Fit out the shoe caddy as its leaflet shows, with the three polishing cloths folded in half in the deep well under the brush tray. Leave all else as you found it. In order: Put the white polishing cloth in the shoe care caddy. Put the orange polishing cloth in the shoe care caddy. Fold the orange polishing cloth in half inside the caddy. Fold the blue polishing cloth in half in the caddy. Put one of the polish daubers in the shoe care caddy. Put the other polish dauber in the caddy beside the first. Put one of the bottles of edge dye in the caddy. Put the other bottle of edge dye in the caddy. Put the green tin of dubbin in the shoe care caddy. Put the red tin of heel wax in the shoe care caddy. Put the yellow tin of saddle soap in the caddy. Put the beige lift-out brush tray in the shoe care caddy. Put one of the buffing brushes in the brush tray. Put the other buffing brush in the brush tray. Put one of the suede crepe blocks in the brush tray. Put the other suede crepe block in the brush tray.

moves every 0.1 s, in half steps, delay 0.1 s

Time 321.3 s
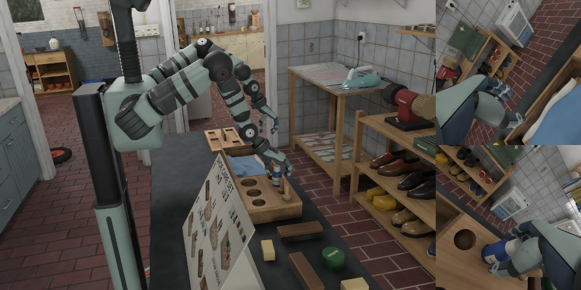C523 R541653540502600499600498493054t513506604i518573606m503573606r489573602e493547514 L540636605479598499402479493036t513485605i518437605m504436605r489436602e478550640

R499470499
R499462499
R496458498
R497454497
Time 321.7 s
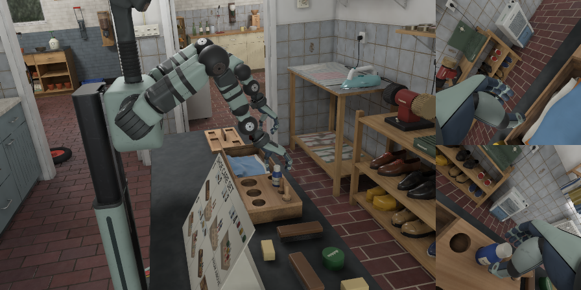C523 R541648540502600498600498493054t513506604i518573606m503573606r489573602e491542513 L540636605479598499402479493036t513485605i518437605m504436605r489436602e478550640

R499454496
R502458487500504500500
R505464476500510500500
R508474456501514501500
